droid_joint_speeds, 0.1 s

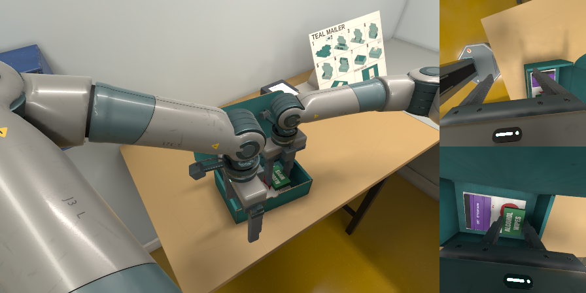R joints 80 23 -90 102 -100 88 -103, 568 -54 40, 0 0 -100, 5 -100 0, 54. L joints 116 30 -120 132 -84 63 7, 436 126 138, 0 0 -100, 100 5 0, 112. Torso joints 739. Base. Camera 141 252 692, 68 -20 -71, -34 -94 -6

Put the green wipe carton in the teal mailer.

[-0.01, -0.01, -0.01, -0.02, 0.00, 0.00, -0.01, 0.60, 0.00, 0.00, 0.00, 0.00, 0.00, 0.00, 0.00, 0.12, 0.000, 0.000, 0.000, 0.00]
